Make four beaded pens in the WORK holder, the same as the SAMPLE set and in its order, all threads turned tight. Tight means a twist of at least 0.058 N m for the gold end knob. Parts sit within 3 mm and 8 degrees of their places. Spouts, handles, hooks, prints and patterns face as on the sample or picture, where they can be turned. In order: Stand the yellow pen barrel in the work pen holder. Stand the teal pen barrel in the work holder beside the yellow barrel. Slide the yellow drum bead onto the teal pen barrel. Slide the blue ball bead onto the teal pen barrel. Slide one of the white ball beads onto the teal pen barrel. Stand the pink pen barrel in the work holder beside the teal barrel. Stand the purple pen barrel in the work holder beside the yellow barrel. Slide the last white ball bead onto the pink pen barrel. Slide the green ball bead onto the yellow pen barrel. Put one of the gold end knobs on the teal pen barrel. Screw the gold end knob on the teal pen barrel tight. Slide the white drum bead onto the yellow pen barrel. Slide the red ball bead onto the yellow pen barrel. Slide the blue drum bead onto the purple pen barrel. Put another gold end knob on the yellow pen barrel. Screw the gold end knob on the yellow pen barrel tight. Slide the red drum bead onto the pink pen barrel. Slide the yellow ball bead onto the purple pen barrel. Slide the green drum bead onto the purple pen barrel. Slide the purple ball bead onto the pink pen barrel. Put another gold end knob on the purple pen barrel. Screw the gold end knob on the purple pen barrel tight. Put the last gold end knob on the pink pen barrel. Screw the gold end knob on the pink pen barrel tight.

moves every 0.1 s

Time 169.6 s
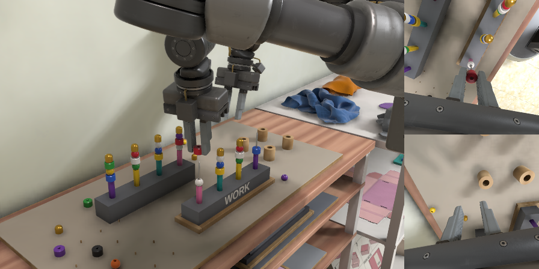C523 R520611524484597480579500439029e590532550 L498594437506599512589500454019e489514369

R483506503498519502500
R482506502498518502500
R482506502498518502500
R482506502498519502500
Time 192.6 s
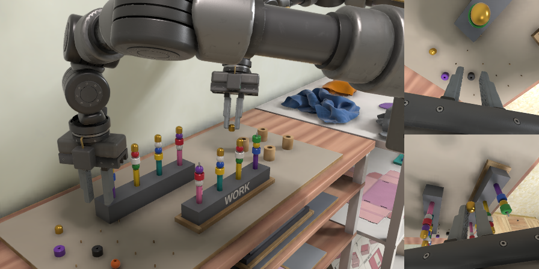C523 R519601483492591459598501482014e582522535 L448614422501600500598499479029e484522378

R527483477499486499500e503482497 L455523506500489501500
R525486480499488499500 L460522508500491501500e493526542
R521491483500490500500 L469519509500492502500e497529540
R515495487500493500500 L479516508500494501500e498525532
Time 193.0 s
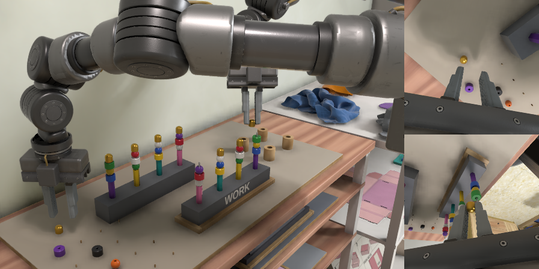C523 R529595474500591458600500500014e583515534 L431623425501600500600499493029e482533396

R509499492500496500500 L488511505500496501500e501516521
R504500497 L495505503
R501499500500499500500
hold
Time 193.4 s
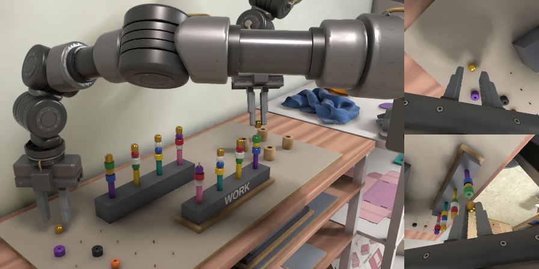C523 R531595472502591458600500504014e583515534 L428626426500600500600500496029e482537401

hold
R499501500
R499503500
R500505500499500500500
